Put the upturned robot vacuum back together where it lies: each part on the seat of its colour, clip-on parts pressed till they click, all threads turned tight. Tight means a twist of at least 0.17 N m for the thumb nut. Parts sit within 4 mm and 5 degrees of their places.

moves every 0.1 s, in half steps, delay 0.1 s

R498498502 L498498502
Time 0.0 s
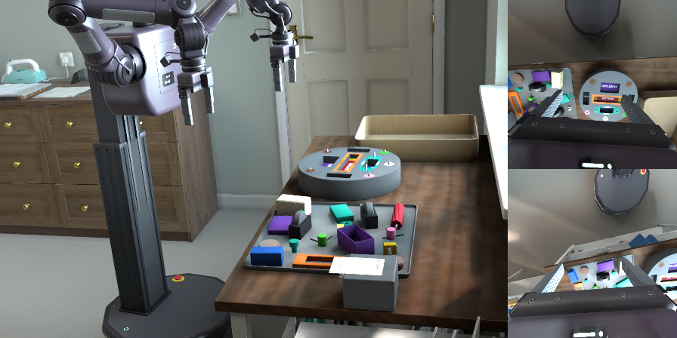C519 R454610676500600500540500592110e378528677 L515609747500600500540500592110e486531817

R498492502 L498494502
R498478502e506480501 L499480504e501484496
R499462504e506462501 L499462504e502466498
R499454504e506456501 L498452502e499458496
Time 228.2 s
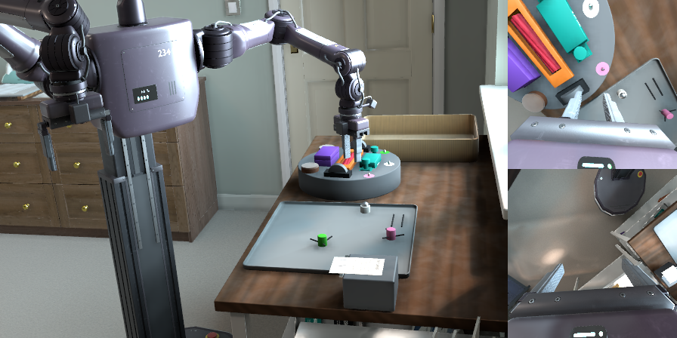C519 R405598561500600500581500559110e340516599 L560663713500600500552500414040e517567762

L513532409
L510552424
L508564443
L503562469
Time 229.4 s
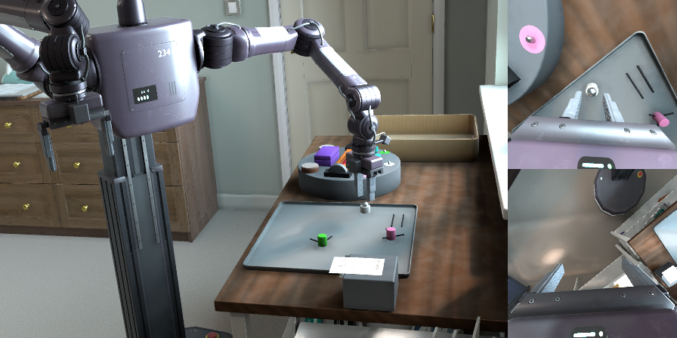C519 R405598561500600500581500559110e340516599 L564683690500600500552500414040e532572743

L498520502
L498528500
L498532500
L498526500
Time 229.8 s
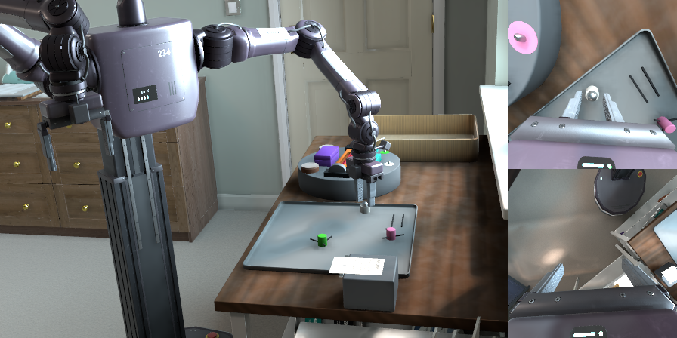C519 R405598561500600500581500559110e340516599 L564688691500600500552500414040e533573741

L496516501
L498506500
hold
hold
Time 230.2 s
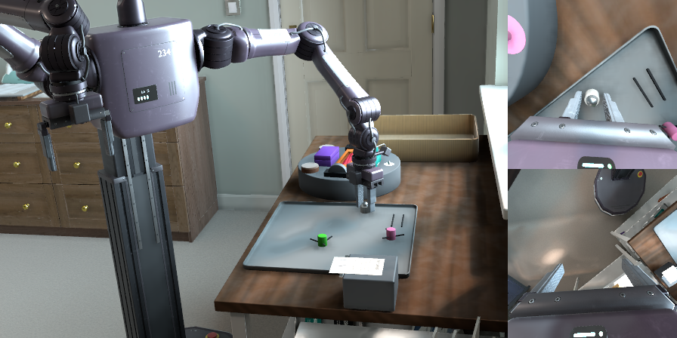C519 R405598561500600500581500559110e340516599 L564692691500600500552500414040e533574739

L498498500500500500460
hold
hold
hold
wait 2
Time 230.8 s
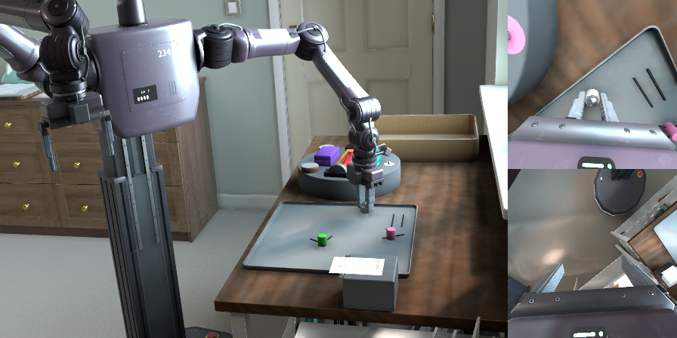C519 R405598561500600500581500559110e340516599 L564692691500600500552500414027e533574739

L496496501
L496490501
L498480500
L500456502
L501432506
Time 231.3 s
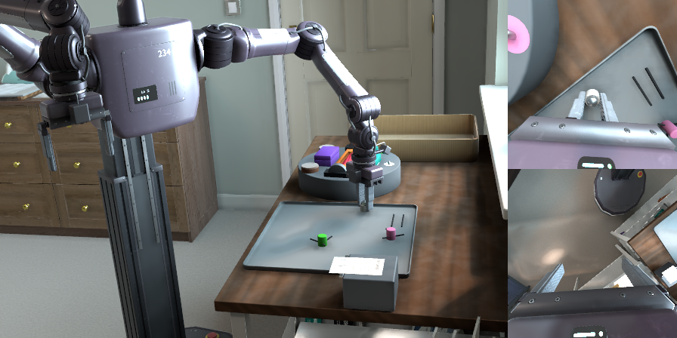C519 R405598561500600500581500559110e340516599 L564690691500600500552500414026e533574740

L506420519500502500500
L515418533
L528434553500504500500
L536454572500506500500
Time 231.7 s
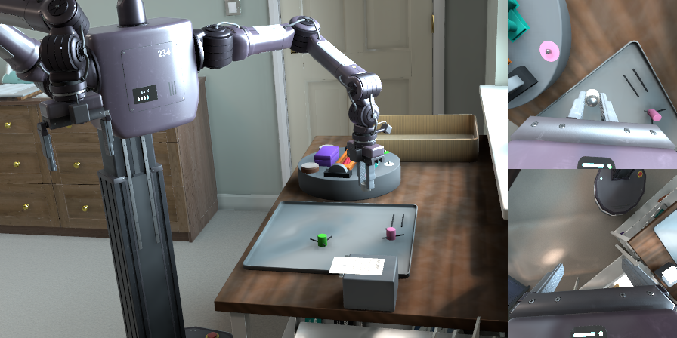C519 R405598561500600500581500559110e340516599 L567672696500600500550500414026e527569751

L543476583500508500500
L545492586500508500500
L546498588502508500500e490502512
L546498588502508498500e493504508
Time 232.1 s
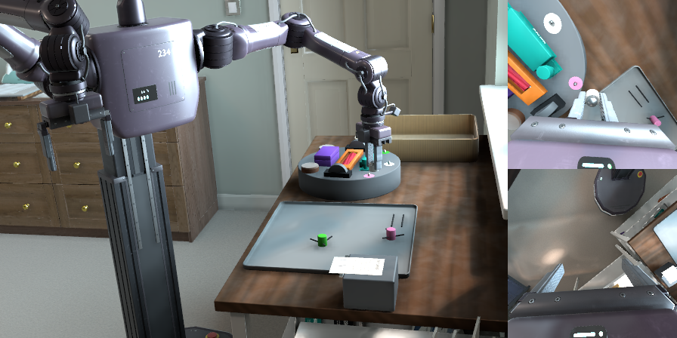C519 R405598562500600500581500559110e340516599 L576667712499600500546500411026e524567755

L543498587500508498500e498504500
L543496585500506498500
L539498577500506500500
L530502565502506500500
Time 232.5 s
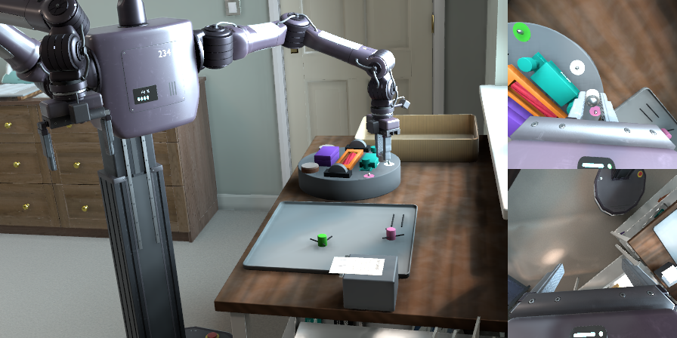C519 R405598561500600500581500559110e340516599 L586667732500600499541499409026e523568756

L521504542
L511506524
L502508510
L498508502
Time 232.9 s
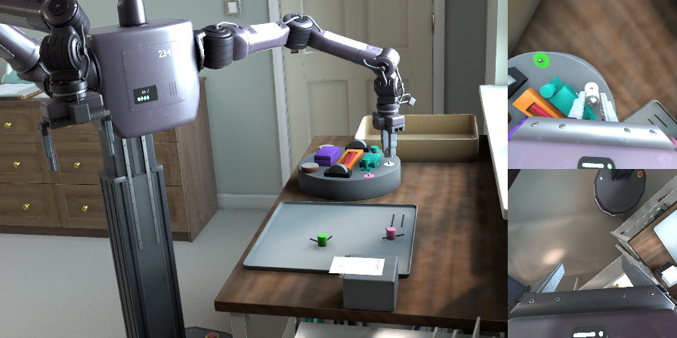C519 R405598561500600500581500559110e340516599 L592669742500600500538500408026e525568754

L496504501
L498502500
hold
hold
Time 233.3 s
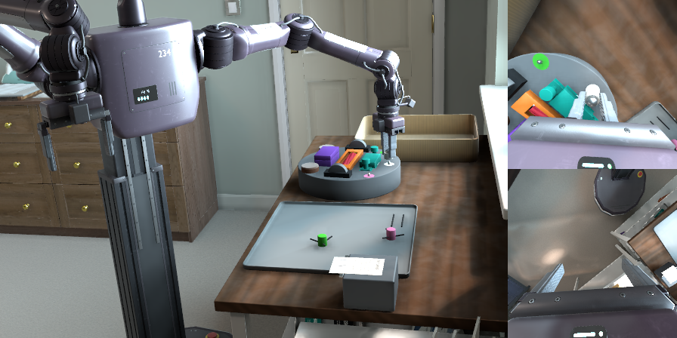C519 R405598561500600500581500559110e340516599 L592670743500600500538500408026e525569753

hold
hold
L496496499
hold
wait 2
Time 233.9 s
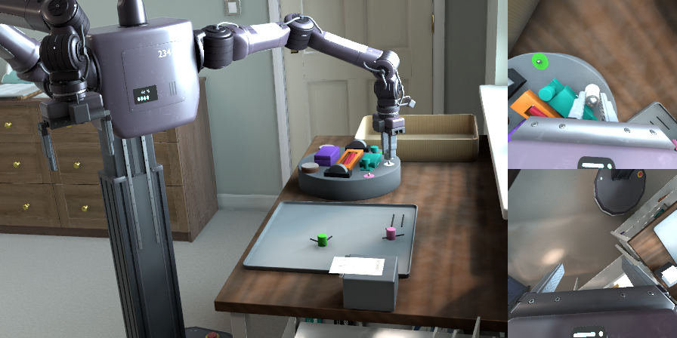C519 R405598561500600500581500559110e340516599 L591670742500600500538500408026e525569753

L498502500500502500500
L500508502
L498512502
L496512501
L498518500
